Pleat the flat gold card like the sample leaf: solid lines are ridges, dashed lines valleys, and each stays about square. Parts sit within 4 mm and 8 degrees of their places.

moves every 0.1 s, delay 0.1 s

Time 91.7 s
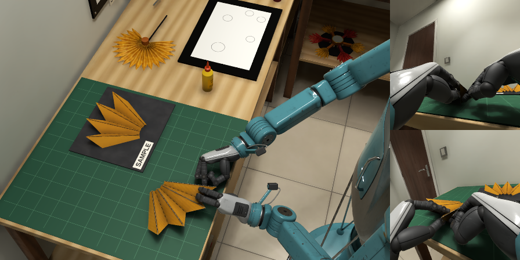C553 R505796421472558423404479520000t521544580i517548625m506543574e603756486 L503792415422536552557574535000t514459624i523449625m505447625e582764340

hold
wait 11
Ri499505502
hold
hold
Ri499505502
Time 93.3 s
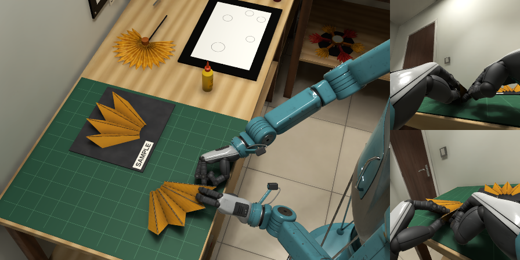C553 R505796421472558423404479520000t521544580i517549625m506543574e603756486 L503792415422536552557574535000t514459624i523449625m505447625e582764340

Ri499506502
Ri499505501
Ri499503501 Lt508478490m500513493
hold
Ri500502501 Lm498514492
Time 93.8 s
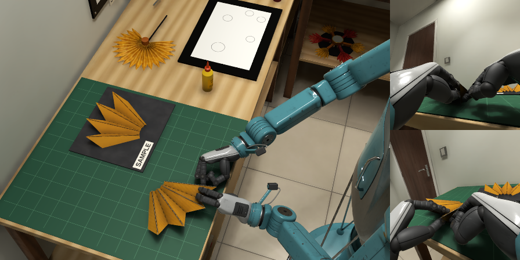C553 R505796421472558423404479520000t521544580i517550625m506543574e603756486 L503792415422536552557574535000t514459624i523449625m508448625e582764340

R499498498i500502501 Lm496515491
Ri500502500
Ri500501500
Ri499504501
Ri499506502
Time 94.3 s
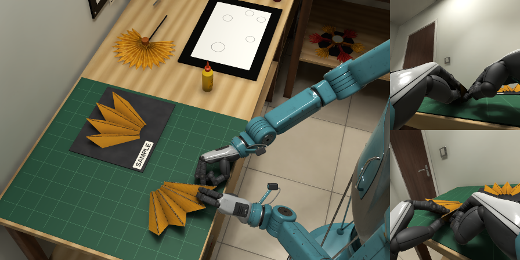C553 R505796421472558423404479520000t521544580i517550625m506543574e603756486 L503792415422536552557574535000t515459624i523449625m507448624e582764340

Ri500501500
Ri500499500 L501501502
Li498510496m498514492
R499498499
R500499502i500499499
R501499505 Lt505483493i497507497m499510495
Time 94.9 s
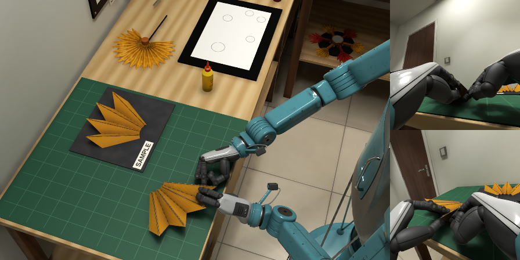C553 R505796421472558423404479520000t521544580i517549625m506543574e603756487 L503792415422536552557574535000t515459624i525449625m506448624e582764340

R501499506i500499499 Lt501494498i499502499m500503498
R501499507i499504501 Lt499500500i500499500m501499500
R501499506i499500500 Lt499500500i500499500m501498500
R501499506i499504501 Lt500501500i500498500m500498500
R500498505i501497499 L500501500500500501500t500501499i500498500m500497500
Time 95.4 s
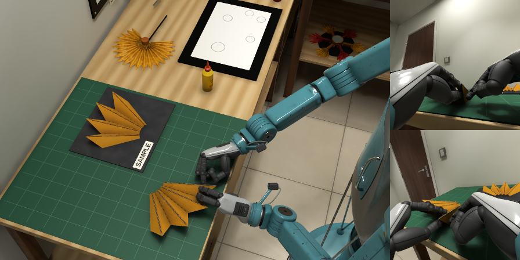C553 R506795424471557423404479520000t521544580i517549624m506543574e603755490 L503792415423536552558574534000t514462625i525448626m506446624e583764340

R500498503 L500502500501500501500t500503499i500496499m500496500
R500499502i500498500 Li500497500
R500500501 Lt500502500i500497500
Li500497500
Li499497500m500499501
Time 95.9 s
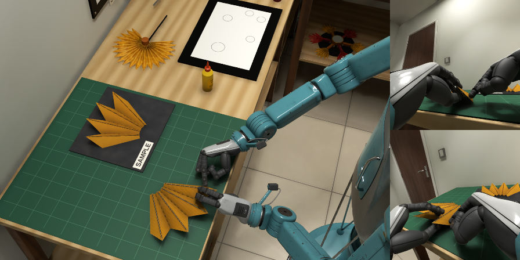C553 R506795425471557423404479520000t521544580i517548625m506543574e603755491 L503793416422535552557574535007t514465624i525443625m506442624e582764341

Li499498500
hold
R501500503 L500503499502500501500
R501500506 L500505499504499503500t501500501
R502499510 L499507500505499504500
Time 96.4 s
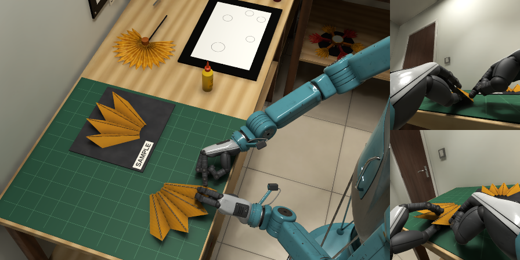C553 R506795426471557423404479520000t521544580i517548625m506543574e604754492 L503794415422533553556574537009t514465624i524441625m506441625e582764343

R503498512 L500506500505499503500
R503494513 L503504499504499502500
R503490513 L506501498
R502488511505499501500 L512500498
R502488507510498501500e504498507 L518498497
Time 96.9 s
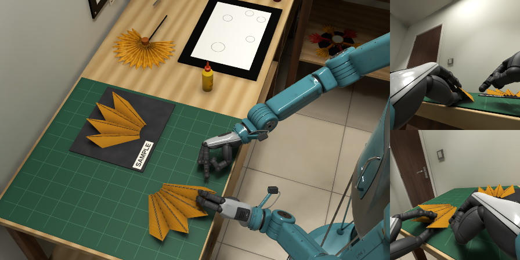C553 R507792432471558424404479520000t521544580i517548625m506543574e606753498 L505795415420527553552574542009t515465625i524441625m506441625e583765345

R502489504514498502500e503499504 L525497495
R502490502514498502500e502500502 L529496494
R502492501514498502500e501501500 L531494492496503499500
R502493500514498501500e499501499 L530489491491507497500
R501494498514498502500 L523485489488509496500
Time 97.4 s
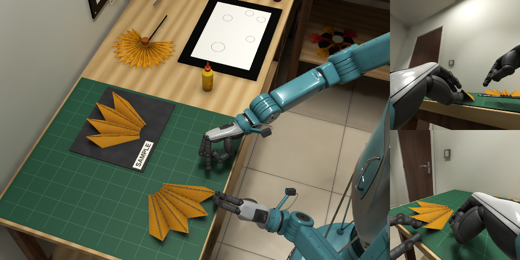C553 R508787435472574438405472510000t521544580i517548625m506543574e607753499 L519793412421530554555575538009t515465625i524441625m506441625e591764333

R501495496514498502500 L514483488487510495500e500485457
R502496496513498502500 L502482488486510495500
R502497495513497501500 L493482488486510494500
R502498494513497501500 L484482488486510494500
R502499494513498502500 L478483487486510495500
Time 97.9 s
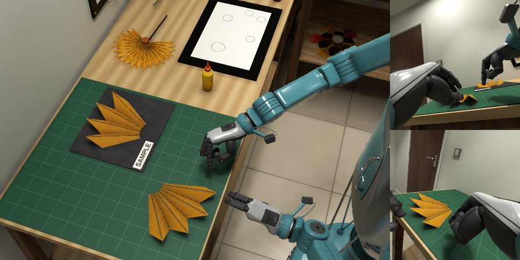C553 R509786433472586457405468499000t521544580i517548625m506543574e605753497 L522785406436551557567574509009t515465625i524441625m506441625e588755313

R502500493513498502500 L472485486486510495500
R502500492512498501500 L470487485486510495500
R502500492512498501500 L468490484486510494500
R502501492511498501500 L466493483485510494500
R502502493510498501500 L464494482485510494500
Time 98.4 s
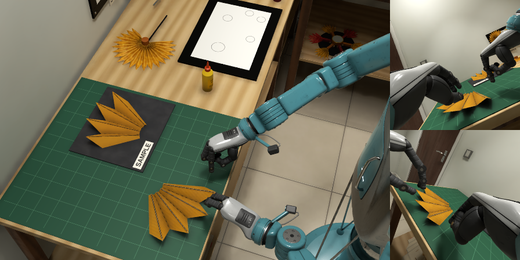C553 R510786430470592476406467488000t521544580i517548625m506543574e602753493 L508779398452571551572566478009t515465625i524441625m506441625e573740302

R501502493510499501500 L463495481486510494500
R501501493509499501500 L463497481486510494500
R501501494507499501500 L463498481487510494500e465458499
R501501496505499501500 L468499484489508495500e465457504
R501501498504499501500 L473499487490506496500e469459507
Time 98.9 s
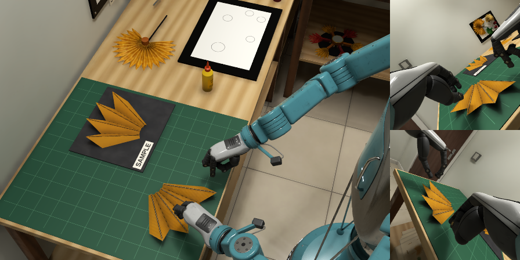C553 R511787427469594489407467481000t521544580i517548625m506543574e600753489 L490778388468586539571549450009t515465625i524441625m506441625e555719300

R501501498 L477500488491505497500e473463510
R501501498502500500500 L475502487491506496500e474466514
L469507485489508495500
L466511483488508495500
L472516485489507496500
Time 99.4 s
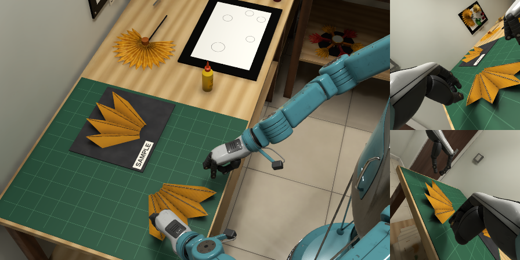C553 R511787427468595493408468479000t521544580i517548625m506543574e599753488 L476780381478594527567534434009t515465625i524441625m506441625e542704309

L482519491493504498500
L492513496496502499500
hold
hold
hold
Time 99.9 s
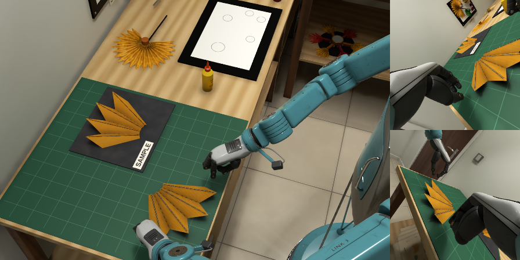C553 R511787427468595493408468479000t521544580i517548625m506543574e599753488 L470786377483597519564526428009t515465625i524441625m506441625e538704314

R500507497500502500500 L497507503500502500500
R500514495500504500500 L495513505500504500500
R499519495 L497519505
R498518497 L501518503e504522504
R497515497 L504515503
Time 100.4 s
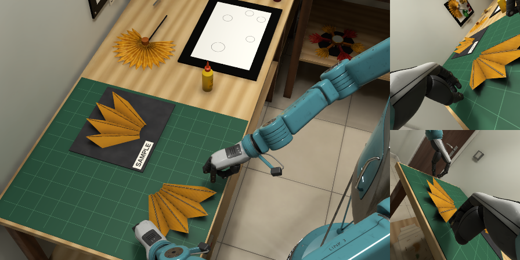C553 R511793425468595494407468482000t521544580i517548625m506543574e601755484 L469792379484597520562526426009t515465625i524441625m506441625e539712317

R496510496 L504510503
R495505494 L505506506
R494502494 L506503507
R494500495 L506501506
R496500496i500499500 L504500504
